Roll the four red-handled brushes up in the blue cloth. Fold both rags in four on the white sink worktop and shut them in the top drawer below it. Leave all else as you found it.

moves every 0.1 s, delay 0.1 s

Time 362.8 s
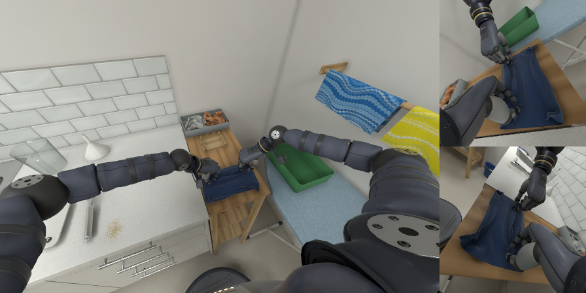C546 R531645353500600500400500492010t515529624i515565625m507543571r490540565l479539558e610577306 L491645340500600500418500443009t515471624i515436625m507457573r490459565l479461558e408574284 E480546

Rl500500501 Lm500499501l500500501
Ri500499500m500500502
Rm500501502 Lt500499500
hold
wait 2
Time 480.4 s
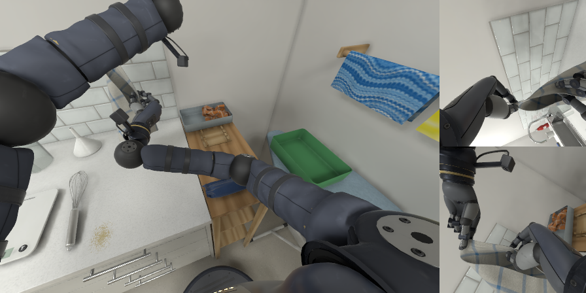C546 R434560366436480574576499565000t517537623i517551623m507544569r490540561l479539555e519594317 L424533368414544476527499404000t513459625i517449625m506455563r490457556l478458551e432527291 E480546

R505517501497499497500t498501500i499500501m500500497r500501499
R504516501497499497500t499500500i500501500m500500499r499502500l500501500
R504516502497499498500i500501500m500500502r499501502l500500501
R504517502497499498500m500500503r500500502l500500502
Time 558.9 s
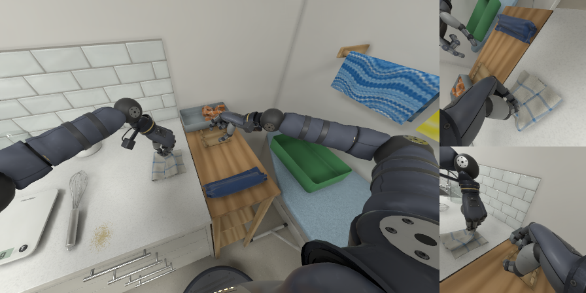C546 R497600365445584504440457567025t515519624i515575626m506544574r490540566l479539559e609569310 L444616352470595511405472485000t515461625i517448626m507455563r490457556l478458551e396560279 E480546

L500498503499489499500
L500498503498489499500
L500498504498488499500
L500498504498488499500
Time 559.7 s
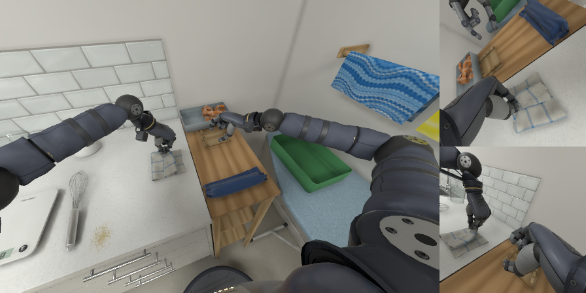C546 R497600365445584504440457567025t515519624i515575626m506544574r490540566l479539559e609569310 L444615355472596496415473455000t515461625i517448626m507455563r490457556l478458551e397559280 E480546

L500497504498484499500
L500498504497484498500
L500498505498484498500
L501500505498483497500
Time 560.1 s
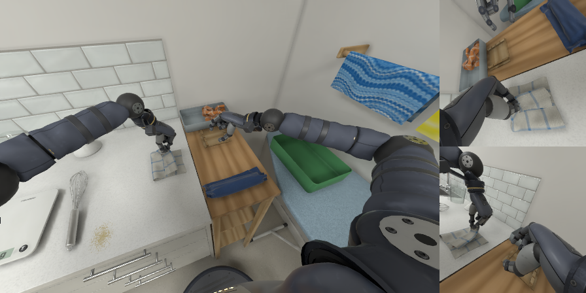C546 R497600365445584504440457567025t515519624i515575626m506544574r490540566l479539559e609570310 L444614356476596486427473437000t515461625i517448626m507455563r490457556l478458551e398557281 E480546

L502500506499482497500
L502501506499482496500
L503501506499482496500
L503502506499482496500
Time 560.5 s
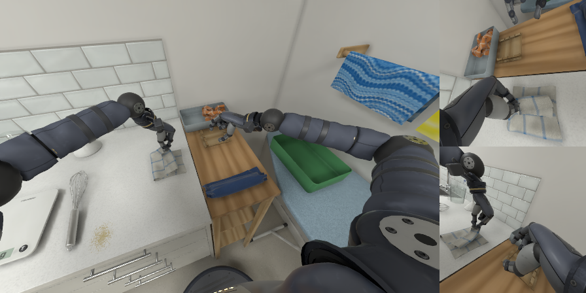C546 R497600365445584504440457567025t515519624i515575626m506544574r490540566l479539559e609570310 L445614359486597479445474421000t515461625i517448626m507455563r490457556l478458551e399557281 E480546

L502502506499482496500e502497502
L502501506499482496500
L502500506499482496500
L502502505499483496500
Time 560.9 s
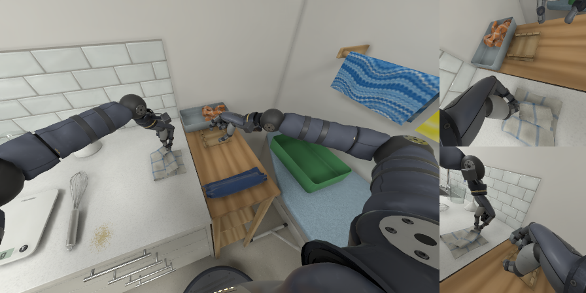C546 R497601365445584504440457567025t515519624i515575626m506544574r490540566l479539559e609570310 L447615361498597475466476409000t515461625i517448626m507455563r490457556l478458551e400557282 E480546

L502502505500483496500
L502502505500483496500
L502504504500483496500
L502506504501484497500
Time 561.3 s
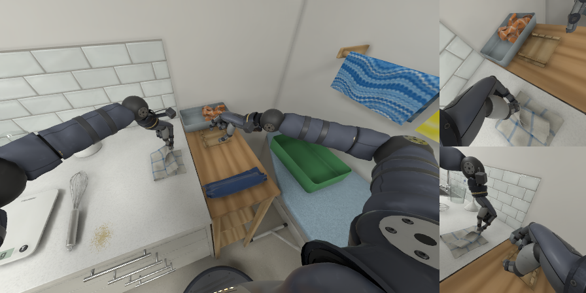C546 R497601365445584504440457567025t515519624i515575626m506544574r490540566l479539559e609570310 L448616363511596475489476403000t515461625i517448626m507455563r490457556l478458551e400558282 E480546

L503506504501485497500
L503506504502486497500e500499500
L503506503502486497500
L502505503501486498500
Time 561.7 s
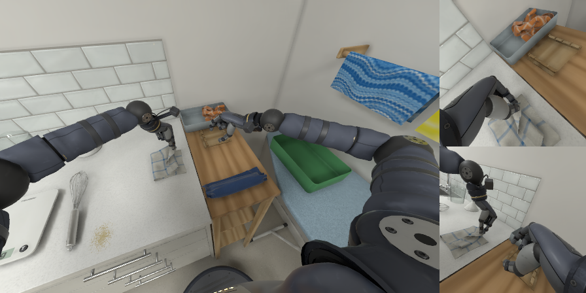C546 R497601365445584504440457567025t515519624i515575626m506544574r490540566l479539559e609570310 L450619365521596480510478403000t516461625i517448626m507455563r490457556l478458551e400558282 E480546

L502506502501487498500
L502506502501488498500
L502505502501489497500
L503504503501489497500
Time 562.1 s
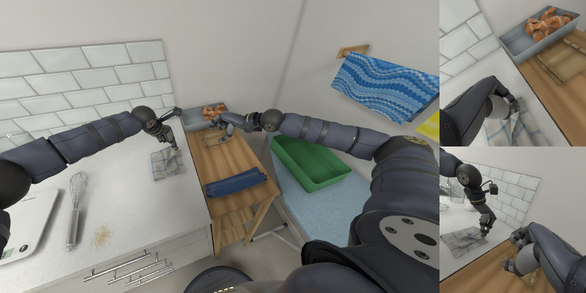C546 R497600365445584504440457567025t515519624i515575626m506544574r490540566l479539559e609570310 L451621367527595487528479406000t516461625i517448626m507455563r490457556l478458551e401559282 E480546

L503505503501489498500
L502505502501490499500
L502505501501490498500
L501503501501491498500
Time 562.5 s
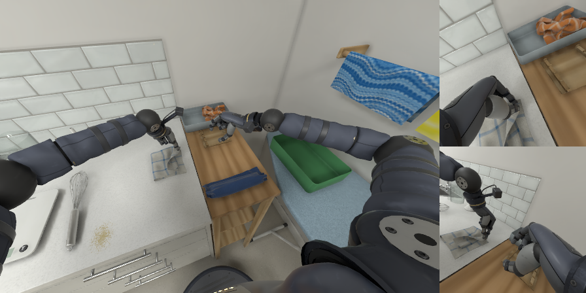C546 R497600365445584504440457567025t515519624i515575626m506544574r490540566l479539559e609570310 L452623368532595493542479412000t516461625i517448626m507455563r490457556l478458551e402561283 E480546

L500502501
hold
L500500500
hold
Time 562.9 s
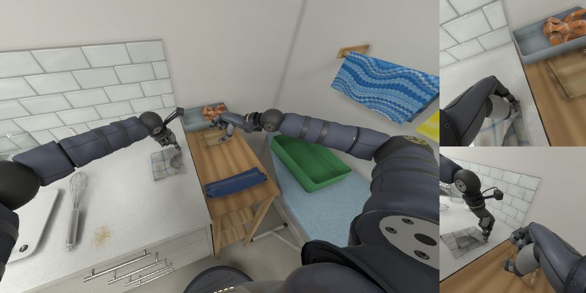C546 R497600365445584504440457567025t515519624i515575626m506544574r490540566l479539559e609570310 L453624369534594496549479415000t516461625i517448626m507455563r490457556l478458551e402562283 E480546

L500500500
L501502499
L501504499
L501505499e501499501
L501505499
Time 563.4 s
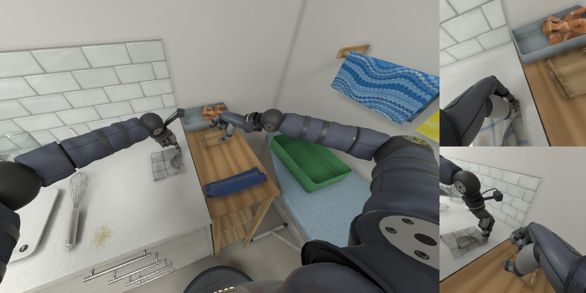C546 R497600365445584504440457567025t515519624i515575626m506544574r490540566l479539559e609570310 L453625369534594496548479415000t516461625i517448626m507455563r490457556l478458551e403562283 E480546

L502504499
R500499500 L502504499
hold
hold
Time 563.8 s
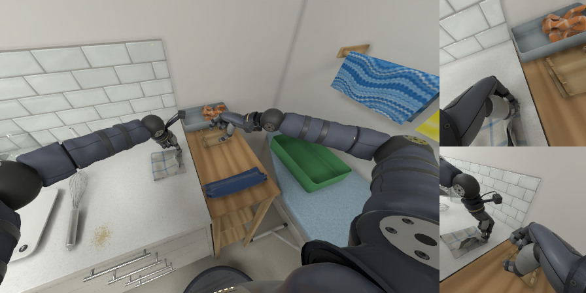C546 R497600365445584504440457567025t515519624i515575626m506544574r490540566l479539559e609569310 L454627368534594496548479415000t516461625i517448626m507455563r490457556l478458551e403562284 E480546

hold
hold
hold
hold
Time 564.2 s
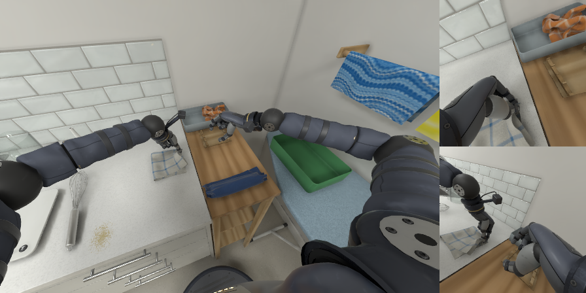C546 R497600365445584504440457567025t515519624i515575626m506544574r490540566l479539559e609569310 L454627368534594496548479415000t516461625i517448626m507455563r490457556l478458551e403562284 E480546

hold
L500500500502500502500t502475489i504523489
L500500500504501504500t501485493i502513494m500501503r500501502l501501502
L500499500507502506500t500501498i500496499m500502507r500502506l501501503
L500499500509502508500t500512500i499485500m500501507l501502507
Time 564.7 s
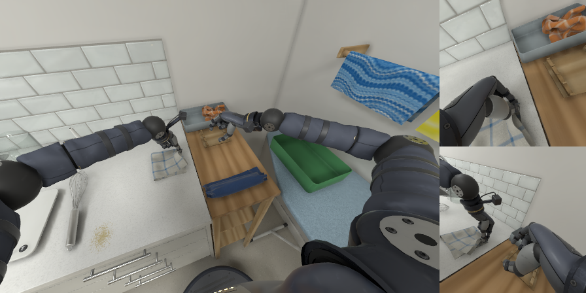C546 R497600365445584504440457567025t515519624i515575626m506544574r490540566l479539559e609569310 L453627369530595500548484414000t515461625i517448625m507456565r490458557l479459552e403562283 E480546

L499498500510502510500t500513500i499484500m499499505l500501504
L499498501511503511500t499511500m499499504r500500502
L500498501511503511500t499504500i499496500m500500502r500500502l500500502
L500498501511503511500t500501500m500500502e500497500
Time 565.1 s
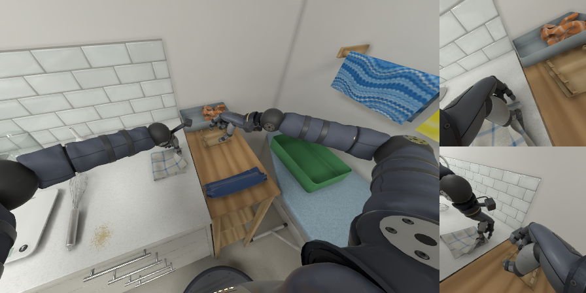C546 R497600365445584504440457567025t515519624i515575626m506544574r490540566l479539559e609569310 L453626369518598512546502411014t515473624i516433625m506456572r490459562l479460557e402561283 E480546

L501497501510503510500r500500502
L501497500509503508500m500500501l500500501
L501498500506502505500m500501501r500501502l500501501
hold
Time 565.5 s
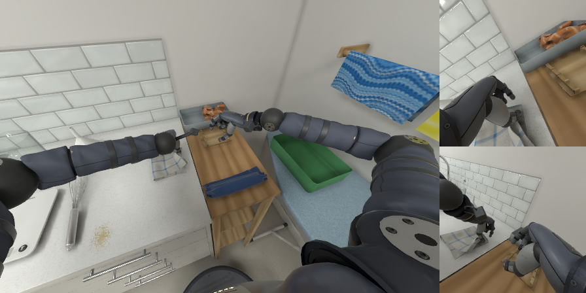C546 R497600365445584504440457567025t515519624i515575626m506544574r490540566l479539559e609569310 L452625370504596526540522411015t515474624i515432625m506456573r490459565l479460559e402560283 E480546

hold
hold
hold
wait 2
L499497500498500499500t500508500i500492500
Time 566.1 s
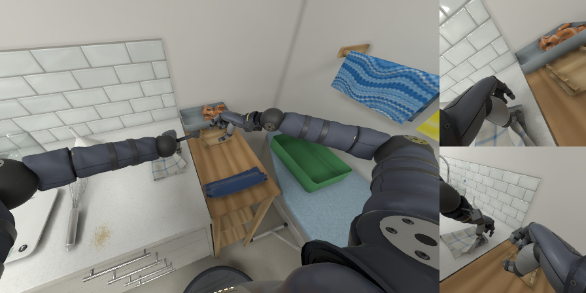C546 R497600365445584504440457567025t515519624i515575626m506544574r490540566l479539559e609569310 L452625370503596528540524411015t515474624i515432625m506457574r490460566l478461559e403560283 E480546

L499493501497500499500t500515500i500485500
L499490501497500499500
L499490501496500499500
L498490501496500498500
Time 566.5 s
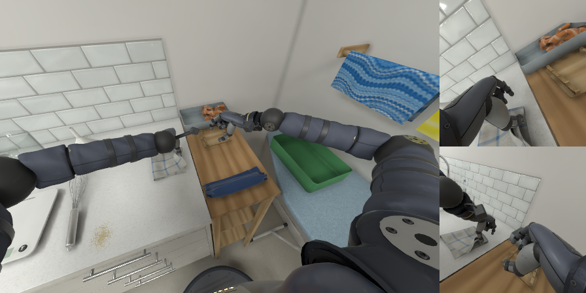C546 R497600365445584504440457567025t515519624i515575626m506544574r490540566l479539559e609569310 L452622370504597525540521411033t515486624i515419625m506457574r490460566l478461559e402559283 E480546

L499489500496500498500e499489500
Re500498500 L500491497495500498500
L502493494494501498500
L504495491494501497500
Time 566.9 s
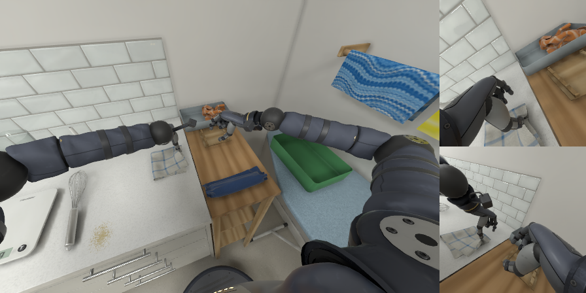C546 R497600365445584504439457567025t515519624i515575626m506544574r490540566l479539559e609569310 L452618370507598518540514410037t515489624i515417625m506457574r490460566l478461559e402554284 E480546

L504498488494501497500
L504498487495501498500
L504499488495500498500
L504501490496500498500
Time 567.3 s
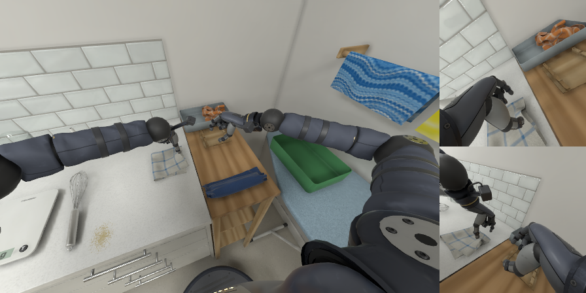C546 R497600365445584504440457567025t515519624i515575626m506544574r490540566l479539559e609569310 L454617364511599509539504408037t515489624i515417625m506457574r490460566l478461559e401553283 E480546

L503503492497501499500
L502506493
L502507495499500500500
L501508496
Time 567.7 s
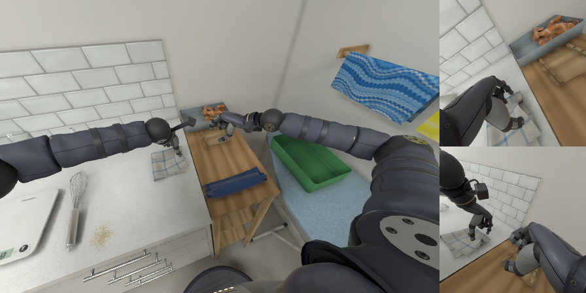C546 R497600365445584504440457567025t515519624i515575626m506544574r490540566l479539559e609569310 L455619361513599505539500408037t515489624i515417625m506457574r490460566l478461559e400554282 E480546

L501507497
hold
hold
L500500500
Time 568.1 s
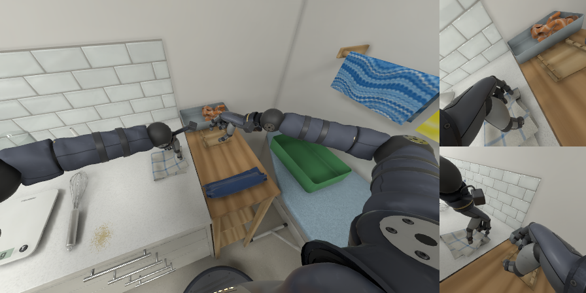C546 R497600365445584504440457567025t515519624i515575626m506544574r490540566l479539559e609569310 L456621360513599505539499408037t515489624i515417625m506457574r490460566l478461559e400555282 E480546

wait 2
L500502500
L500505500
L500508499
L500509499
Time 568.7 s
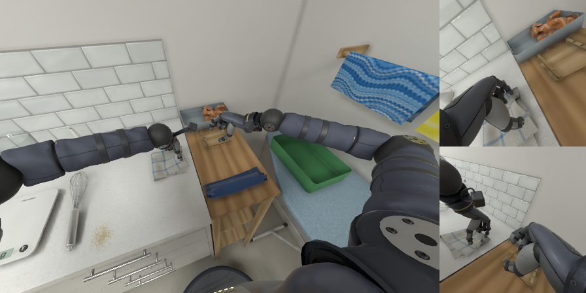C546 R497600365445584504440457567025t515519624i515575626m506544574r490540566l479539559e609569310 L456623360513599505539500408037t515489624i515417625m506457574r490460566l478461559e400556282 E480546

L500509499
L500509499501500500500
L500508500
L500507500
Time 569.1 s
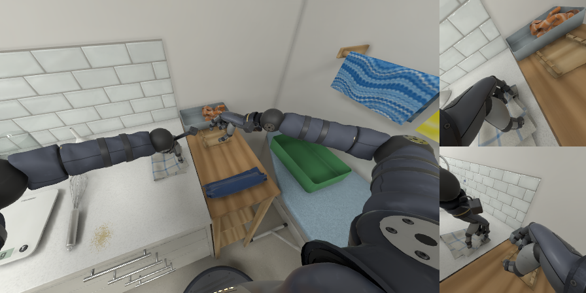C546 R497600365445584504440457567025t515519624i515575626m506544574r490540566l479539559e609569310 L456627360513599506539500408037t515489624i515417625m506457574r490460566l478461559e400558282 E480546

hold
L500501499
hold
hold
Lt500504500i500496500
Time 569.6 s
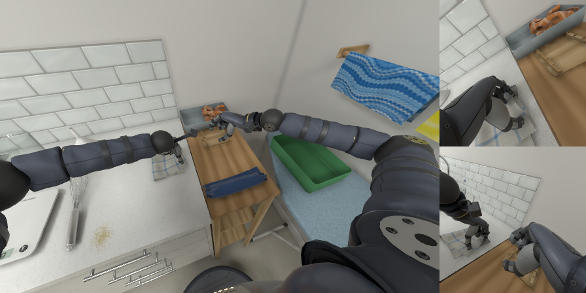C546 R497600365445584504440457567025t515519624i515575626m506544574r490540566l479539559e609569310 L456628360513599506539500408037t515489624i515417625m506457574r490460566l478461559e400559282 E480546

L500500499t500512500i500488500
L500500498t500515500i500486500
L500500497
L501500497500500499500t500505500
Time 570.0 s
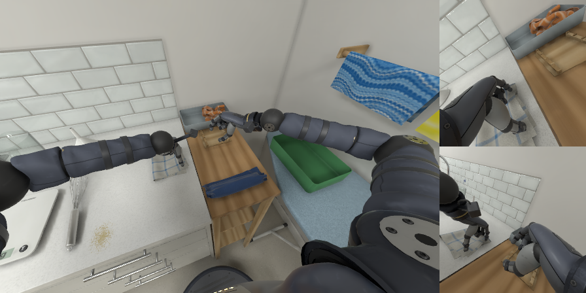C546 R497600365445584504440457567025t515519624i515575626m506544574r490540566l479539559e609569310 L456628359513599506539500408057t515502624i515404625m506457574r490460566l478461559e400559282 E480546

L501500497
L500501496
L500501496
L501500496
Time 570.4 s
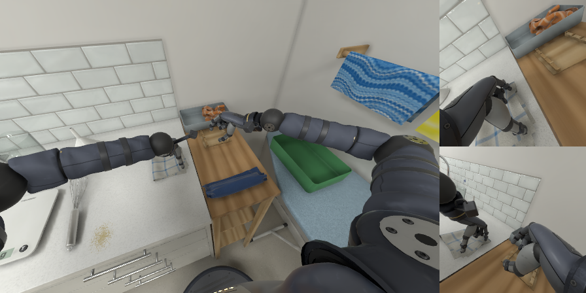C546 R497600365445584504440457567025t515519624i515575626m506544574r490540566l479539559e609569310 L456628358513599506539500408060t515505624i515402625m506457574r490460566l478461559e399560281 E480546

L501500497
L501500497
L501501497
L501501498
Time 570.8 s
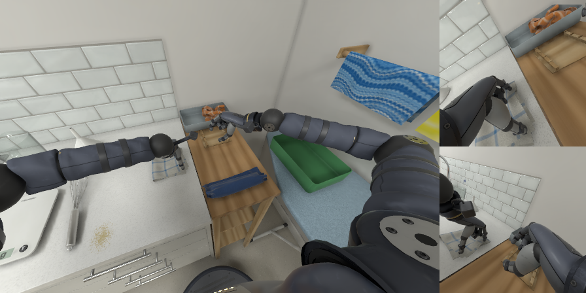C546 R497600365445584504440457567025t515519624i515575626m506544574r490540566l479539559e609569310 L457629356513599506539500408060t515505624i515402625m506457574r490460566l478461559e399560281 E480546

L500501499
L500501499
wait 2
L500501500
hold
L500499500
L500495500t501500500
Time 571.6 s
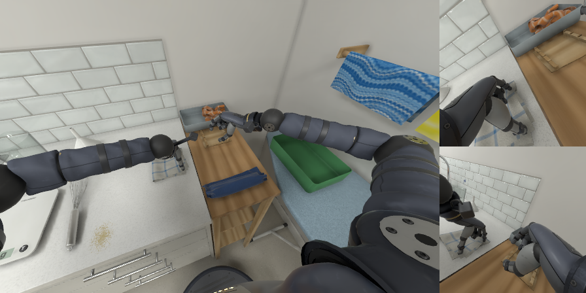C546 R497600365445584504440457567025t515519624i515575626m506544574r490540566l479539559e609569310 L457629356513599506539500408060t515505624i515402625m506457574r490460566l478461559e399560281 E480546

L500490499
L499486499
L499486500
L499486500
